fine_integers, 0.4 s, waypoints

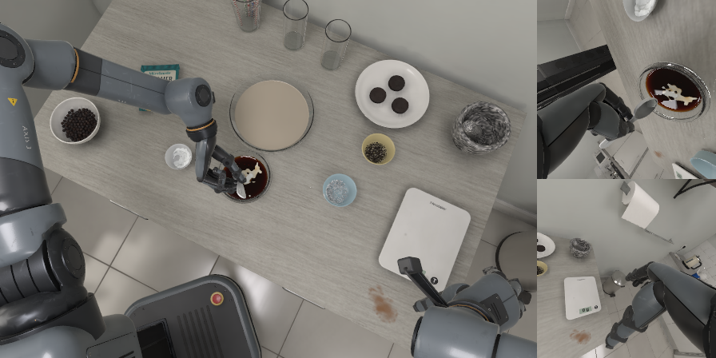R 618 4 406, 0 0 -100, 100 0 0, 96, tips 17 -13 122, 29 106 123, 6 107 125, -18 107 121. L 357 344 140, 59 -67 -44, 79 35 51, 0, tips 17 -40 124, 24 -55 125, 6 -53 123, -14 -43 57. Camera 364 108 1053, 6 23 -97, 95 -32 -1
61842,357,40569,22213,22213,-3,9600,1683,-1268,12194,2906,10595,12350,560,10699,12461,-1797,10678,12108,35677,34444,14024,13530,15190,-1566,0,1704,-3975,12365,2423,-5530,12455,560,-5332,12343,-1353,-4262,5694

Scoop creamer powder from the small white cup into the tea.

61841,332,40569,22213,22215,-6,9600,1682,-1267,12195,2905,10594,12350,560,10697,12462,-1797,10676,12109,37839,35127,13577,12925,17597,-3867,0,1870,-5185,11915,2431,-4945,12195,560,-4707,12018,-1336,-4238,5733
